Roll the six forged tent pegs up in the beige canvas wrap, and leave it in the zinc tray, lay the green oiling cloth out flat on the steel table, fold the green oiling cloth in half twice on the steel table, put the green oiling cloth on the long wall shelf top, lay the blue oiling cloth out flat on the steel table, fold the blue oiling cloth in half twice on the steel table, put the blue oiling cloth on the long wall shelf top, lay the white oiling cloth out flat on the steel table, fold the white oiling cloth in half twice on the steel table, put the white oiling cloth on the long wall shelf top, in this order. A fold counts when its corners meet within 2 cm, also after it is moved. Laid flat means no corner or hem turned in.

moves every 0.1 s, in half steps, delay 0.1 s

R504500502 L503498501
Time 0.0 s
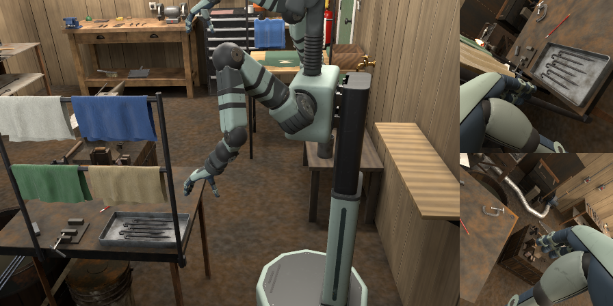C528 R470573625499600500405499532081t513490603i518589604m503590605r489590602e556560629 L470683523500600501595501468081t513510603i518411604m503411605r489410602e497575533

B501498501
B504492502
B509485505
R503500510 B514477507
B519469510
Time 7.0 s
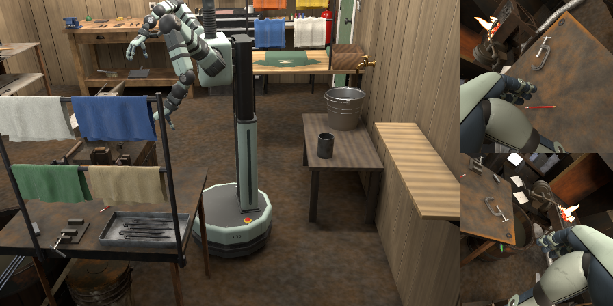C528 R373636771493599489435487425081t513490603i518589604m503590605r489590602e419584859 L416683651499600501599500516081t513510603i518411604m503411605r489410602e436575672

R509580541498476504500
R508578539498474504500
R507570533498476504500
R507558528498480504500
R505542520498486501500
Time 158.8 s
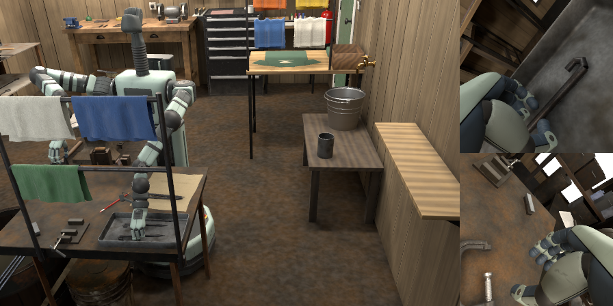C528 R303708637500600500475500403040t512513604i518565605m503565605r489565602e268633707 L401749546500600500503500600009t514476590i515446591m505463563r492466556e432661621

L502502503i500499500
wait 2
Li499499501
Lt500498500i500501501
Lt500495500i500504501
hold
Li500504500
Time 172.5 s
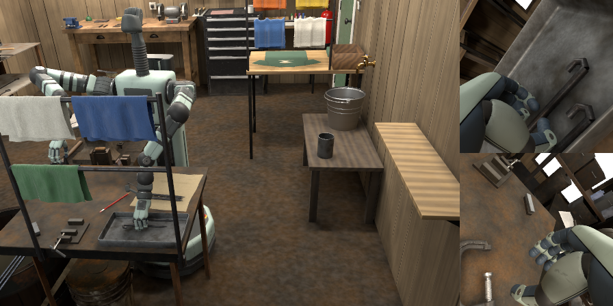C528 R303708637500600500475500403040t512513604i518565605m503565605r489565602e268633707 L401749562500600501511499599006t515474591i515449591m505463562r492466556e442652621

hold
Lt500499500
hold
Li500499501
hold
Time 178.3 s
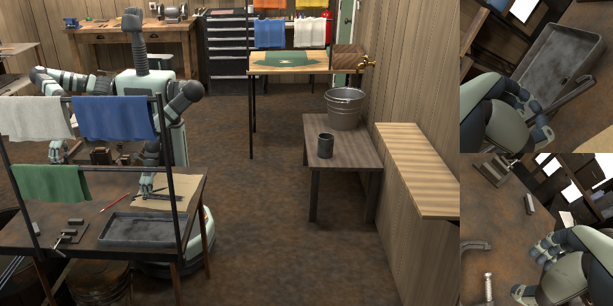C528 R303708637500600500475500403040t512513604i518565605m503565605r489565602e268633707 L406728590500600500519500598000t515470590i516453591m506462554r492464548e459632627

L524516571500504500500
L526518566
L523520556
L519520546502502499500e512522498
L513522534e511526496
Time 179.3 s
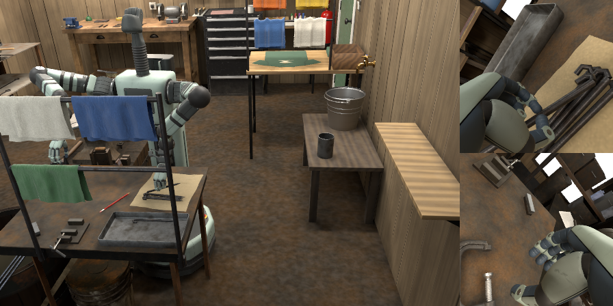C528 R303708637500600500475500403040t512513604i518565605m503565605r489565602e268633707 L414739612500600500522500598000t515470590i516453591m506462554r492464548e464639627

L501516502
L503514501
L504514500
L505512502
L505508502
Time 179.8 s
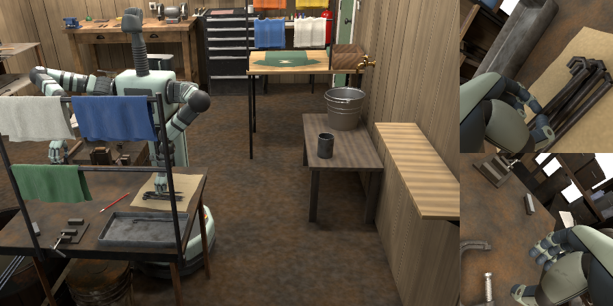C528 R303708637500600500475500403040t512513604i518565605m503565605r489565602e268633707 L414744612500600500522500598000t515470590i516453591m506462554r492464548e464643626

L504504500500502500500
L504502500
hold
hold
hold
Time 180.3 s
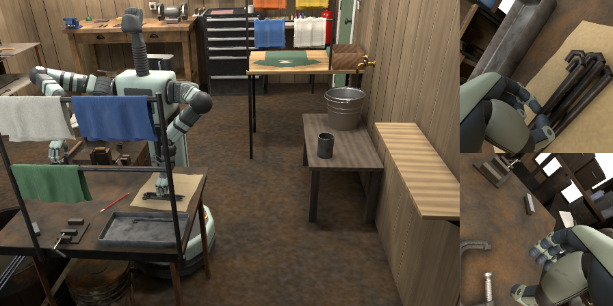C528 R303708637500600500475500403040t512513604i518565605m503565605r489565602e268633707 L415745612500600500523500597000t515470590i516453591m506462554r492464548e466644626

L501500502t500498500i500502499
Lt500501500i500499500
hold
Lt500501500i500498500m500500501r500500501
Lt499504500i499495500m500501504r500501504
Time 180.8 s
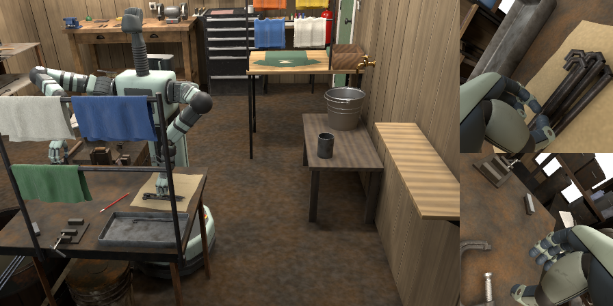C528 R303708637500600500475500403040t512513604i518565605m503565605r489565602e268633707 L415745612500600500523500597001t515471590i516452591m506462554r492464548e466644626

Lt499503500m500501506r500501505
Lr500501504
Lm500500504r500501504
hold
hold
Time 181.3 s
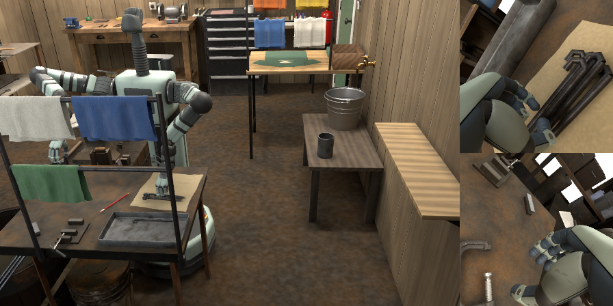C528 R303708637500600500475500403040t512513604i518565605m503565605r489565602e268633707 L415745612500600500523500597006t514474590i515448591m506463562r492466555e466644626

L501492502
L501484502
L501472502
L501462502
L499460503
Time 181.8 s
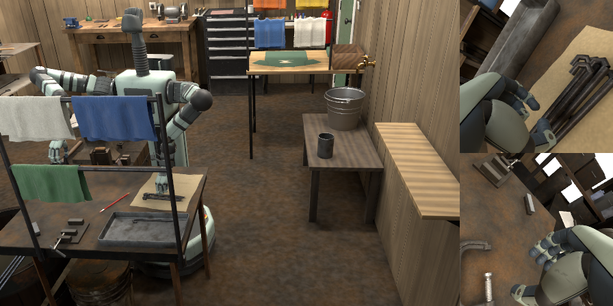C528 R303708637500600500475500403040t512513604i518565605m503565605r489565602e268633707 L415741612500600500523500597006t514474590i515448591m506463562r492466555e466641627

L500462500500498500500t500501500i500498500
L500470496500496500500t500503500i499497500
L498478488500494500500t500501500i500498500
L496484477500494500500t500504500i500496500
L494486465t500502500i500498500e501496502
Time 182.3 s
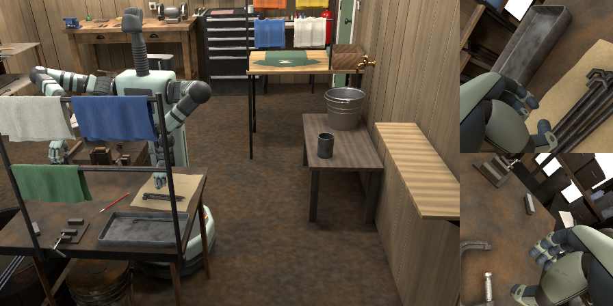C528 R303708637500600500475500403040t512513604i518565605m503565605r489565602e268633707 L415733610500600500520500598009t514476590i515445591m506463562r492466555e465634628

L493488456500496500500t499505500i499495500e503500501
L492490449500494500500t500502500i500499500
L491490443498494501500t499505500i499496500
L491490439498494501500t500502500i500498500
L491492439500494500500t499505500i499495500
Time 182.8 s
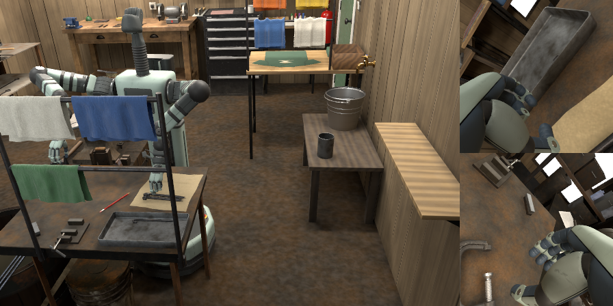C528 R303708637500600500475500403040t512513604i518565605m503565605r489565602e268633707 L412730595500600500515500599018t514482590i514439591m506463562r492466555e463633628

L492494440500494500500t500502500i500498500
L494496444t500504500i500496500
L495496450500496500500t500502500i500499500
L496498452t499505500i499496500
L497500454500498500500t500502500i500498500
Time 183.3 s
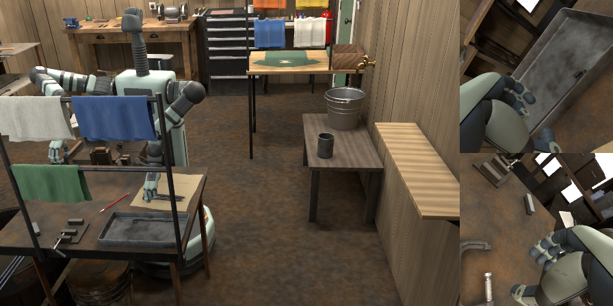C528 R303708637500600500475500403040t512513604i518565605m503565605r489565602e268633707 L410729581500600500511500599024t513486590i514436592m506463562r492466555e459633627

L497502454t499504501i499495500
L496504452501500502500t500501500i500498500
L497506454503500501500t500504502i500496502e485522490
L498506455t500502501i500499500
L498506460t500504503i499497503
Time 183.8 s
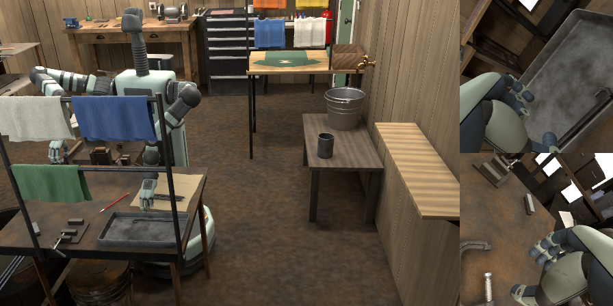C528 R303708637500600500475500403040t512513604i518565605m503565605r489565602e268633707 L408731567500600502511498599032t513491592i513430593m506463562r492466555e454638624

L498508464502500499500i500498502
L497508474t500505505i500495505
L499508482t500503504i500499501
L500508491t500503504i500497504
L502508495i500498502
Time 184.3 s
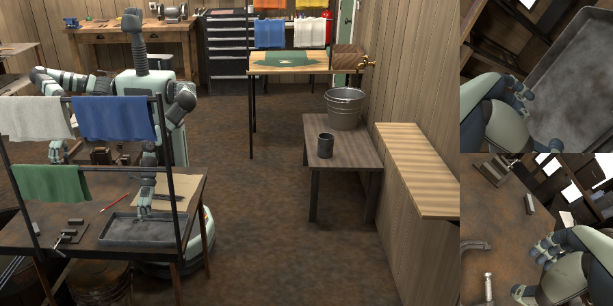C528 R303708637500600500475500403040t512513604i518565605m503565605r489565602e268633707 L408733560500600503511497599040t513497598i513426597m506463562r492466555e450641623

L502510499t500504504i500495506
L502512499i500497504
L502512499t500503504i500497505
L502510499t500502502i500499501
L501506502t501502502i500497502
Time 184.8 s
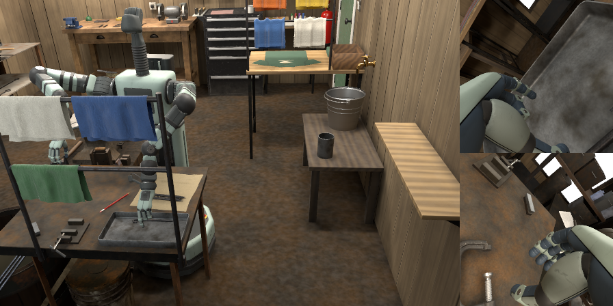C528 R303708637500600500475500403040t512513604i518565605m503565605r489565602e268633707 L408737559500600503511497599048t513501603i512419604m506463562r492466555e449644622

L501504502t501505502i500494501
Lt500508500i500492500
Lt499507499
hold
hold
L502500503
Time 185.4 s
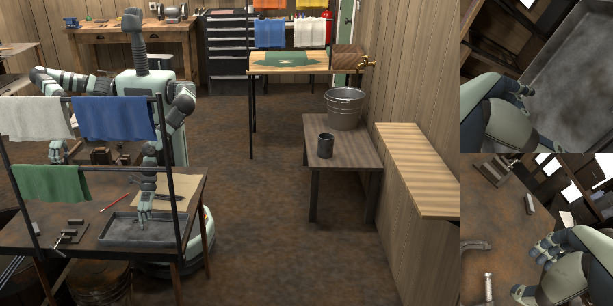C528 R303708637500600500475500403040t512513604i518565605m503565605r489565602e268633707 L408737559500600503511497599060t512510603i512413604m506463562r492466555e448644622

L502504503
L501510506497500502500
L501512506494500501500
L501514506494500501500
L501518506494500501500
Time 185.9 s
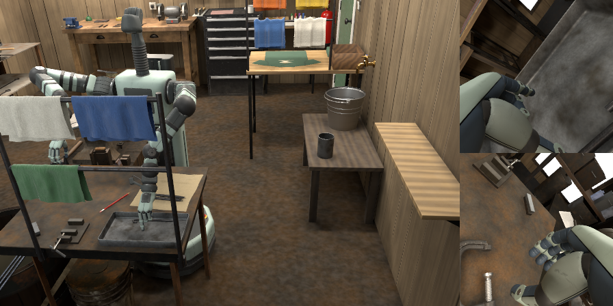C528 R303708637500600500475500403040t512513604i518565605m503565605r489565602e268633707 L408740560500600500511500599061t512511603i512413604m506463562r492466555e449645622

L502520503
L503518501
L500514500
L500512500
L499508494
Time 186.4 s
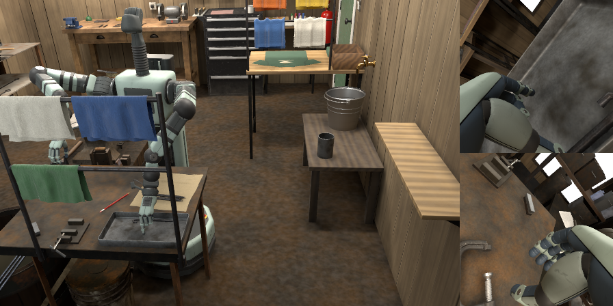C528 R303708637500600500475500403040t512513604i518565605m503565605r489565602e268633707 L407745560499600498511502599062t512512603i512413604m506463562r492466555e448649621

L499506487
L500504479t501497501
L500502475t501496502
L500502475t501495502
L501502477t501494502
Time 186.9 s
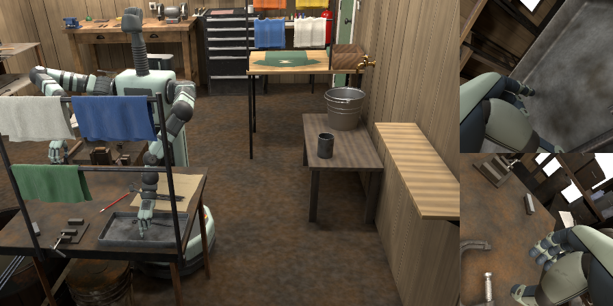C528 R303708637500600500475500403040t512513604i518565605m503565605r489565602e268633707 L407746554499600499511501599062t512512603i512413604m506463562r492466555e445652621

L500498484t501497501
L501494493
L501488497t500501500
L501482502
L500478504
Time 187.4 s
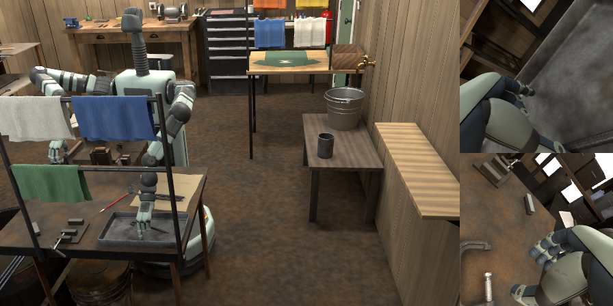C528 R303708637500600500475500403040t512513604i518565605m503565605r489565602e268633707 L407744552499600498511502599060t513510603i512412604m506463562r492466555e444652621

L502478503t500501500
L503482505
L503490505
L501494502
hold
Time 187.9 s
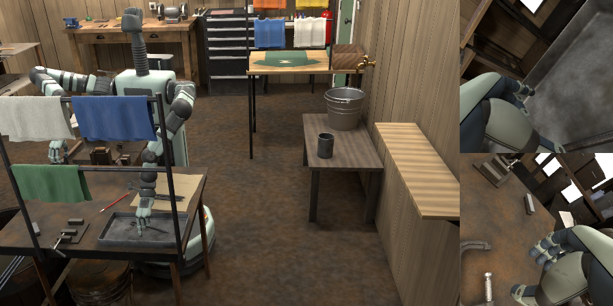C528 R303708637500600500475500403040t512513604i518565605m503565605r489565602e268633707 L407740552499600498511502599061t513511603i512412604m506463562r492466555e445649621

L501498502
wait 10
Lt499499500i501500500
L502498503t499497501i500501501
L503498505t500497501
L504498507t500495501i500502500
L505498509t500495501i500504501
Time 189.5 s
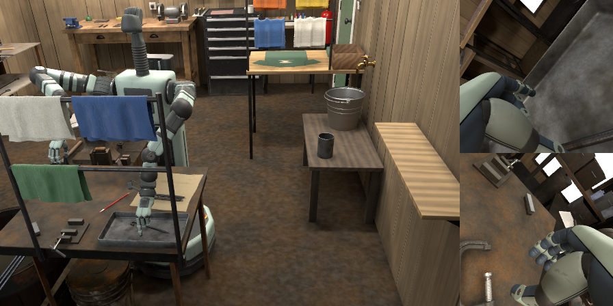C528 R303708637500600500475500403040t512513604i518565605m503565605r489565602e268633707 L407740553499600498511502599057t513508604i513414605m506463562r492466555e445649621

L505500509502500499500t500488502i500511502m500500499r500500499
L505500509t500498500i500504499m499500500r500500501
L503500510t500498496i500503496r500500501
L505500509t500500495i500501494m500500501
L505498509t500497494i500502494
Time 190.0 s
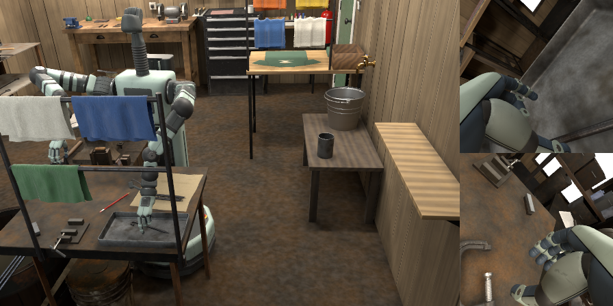C528 R303708637500600500475500403040t512513604i518565605m503565605r489565602e268633707 L408741555500600499511501599045t513500604i513423603m505463562r492466556e446648621

L505498509t500496494i500503494
L504500507t500492499i500507500m500500499r500500499
L502500508502500499500t501481498i502517498m500500497r500500497
L502500508t500499496i500501496m500500501r500500499e503504501
L500500509t499503494i499497494m500500501r500500501e507508501
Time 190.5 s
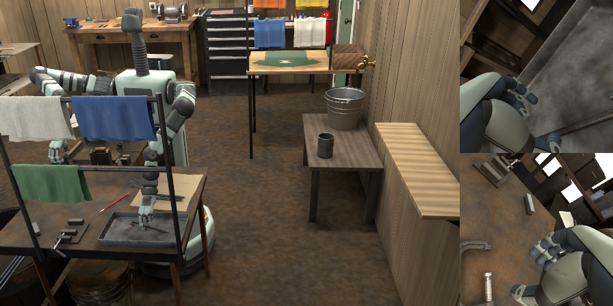C528 R303708637500600500475500403040t512513604i518565605m503565605r489565602e268633707 L408741557500600500511500599024t513486598i514436598m505463561r492466554e447647621

L503502510t499506494i499495494e504506500
L502502508t500500496i500501497
L502502508t500497498i500503499
L502502508t501495499i501505500
L502504508i500505500
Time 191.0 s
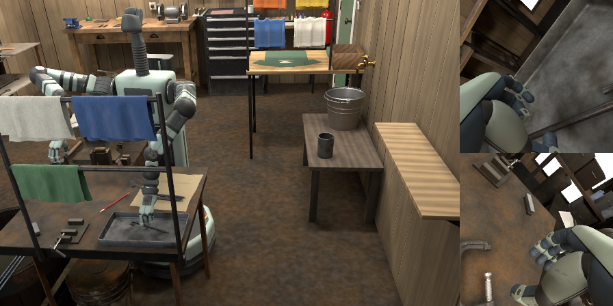C528 R303708637500600500475500403040t512513604i518565605m503565605r489565602e268633707 L409742558500600500511500599029t513490591i513433592m505463562r492466556e449648622

L502504508t501496499i501505500
L502506508t500496500i500505500
L502506508i500505500
L502506508t500496500i500505500
L501504506
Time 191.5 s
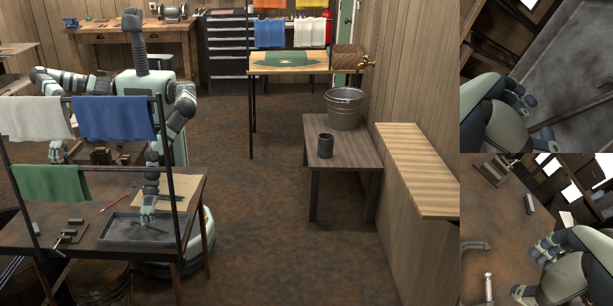C528 R303708637500600500475500403040t512513604i518565605m503565605r489565602e268633707 L409743560500600500511500599018t513483591i514442592m505463562r492466556e449648622

L501504506t501497500i500502500
Lt501497500
Lt501497500
Lt500499499i501503499
L501500502t501493497i502510496m500500498r500500498
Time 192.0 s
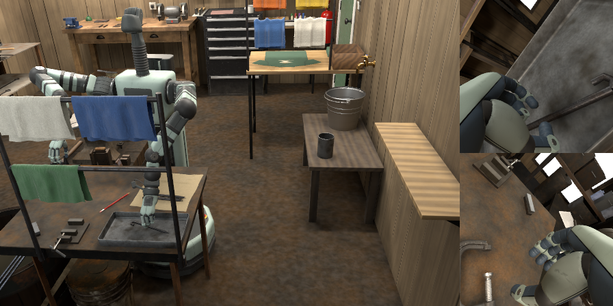C528 R303708637500600500475500403040t512513604i518565605m503565605r489565602e268633707 L409744561500600500511500599013t514479591i514444592m505463562r492466556e449648622

L502500503t500498500i500501500m500500501r500500499
Lt500496499i500502499m500501500
Lt500501501i499495502m500500501r500500501
hold
Lt500502501
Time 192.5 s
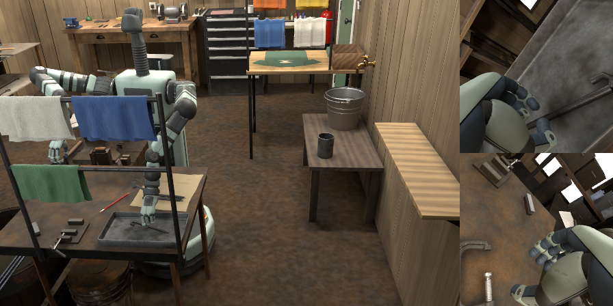C528 R303708637500600500475500403040t512513604i518565605m503565605r489565602e268633707 L409744561500600500511500599008t515475590i515446591m505464562r492466555e450648622

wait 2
L501498502500502500500
L498498501500508500500
L498500501501514502500
L497500499499520503500
L497502499498528501500
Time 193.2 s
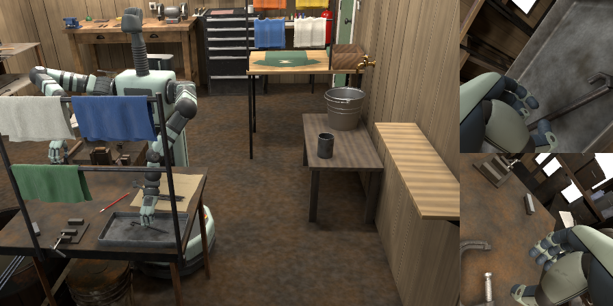C528 R303708637500600500475500403040t512513604i518565605m503565605r489565602e268633707 L409744561500600500516500599010t515476590i515445592m505464562r492466555e450648622

L497502502500532500500
L498504501500530500500
L498504501500528500500
L501508502500518500500
L501512502
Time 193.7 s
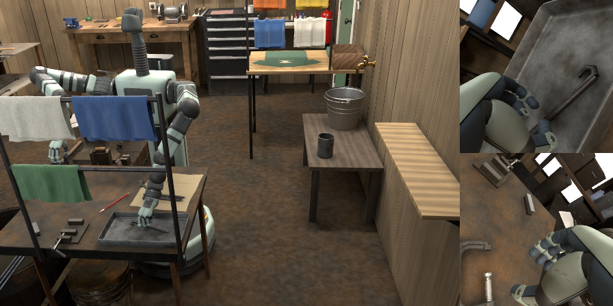C528 R303708637500600500475500403040t512513604i518565605m503565605r489565602e268633707 L408745561500600500541500591010t515476590i515445592m505464562r492466555e453649622

L501514502
L499514503
L501510502
L501506502
hold
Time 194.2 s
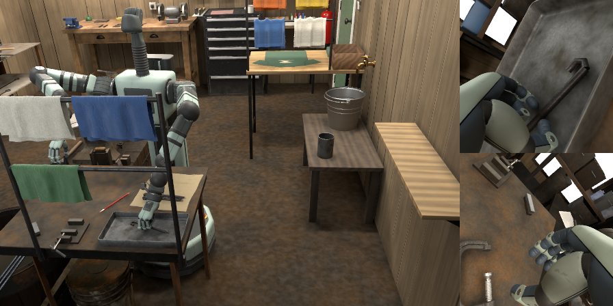C528 R303708637500600500475500403040t512513604i518565605m503565605r489565602e268633707 L407749561500600500544500590010t515476590i515445591m505464562r492466555e452652622

hold
Lt500498500i500501500
Lt500495500i500504500
hold
Li501504501
Li500504501
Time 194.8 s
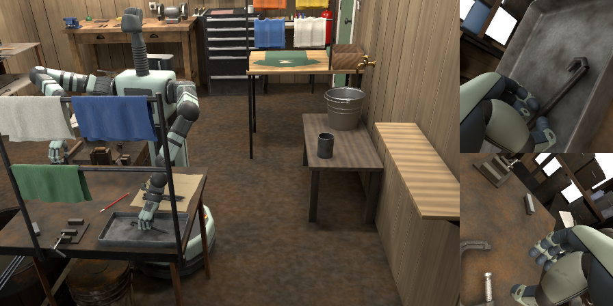C528 R303708637500600500475500403040t512513604i518565605m503565605r489565602e268633707 L407749561500600500544500590004t515472590i515449591m505464562r492466555e452652622

Li500504501
Lt500498500i500505500
Lt500497500i501505500
Lt500500499i500501499
Lt500497498i500502498m500500498r500500499
Lm500500497r500500497
